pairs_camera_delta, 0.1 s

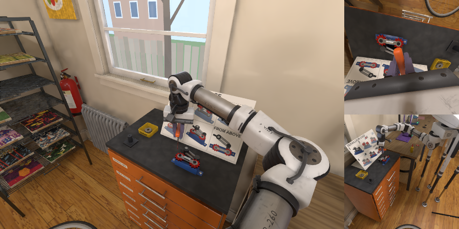R 25 81 649, -1 83 55, -99 -9 12, 15. Base. Head -8 33. Camera 594, 0 -84 -55

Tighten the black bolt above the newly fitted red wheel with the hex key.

position x=+10 y=+7 z=-1 rotation rx=-0.1 ry=-0.4 rz=-0.4 grip=-15 | base forward=+0 left=+0 turn_left=+0.0
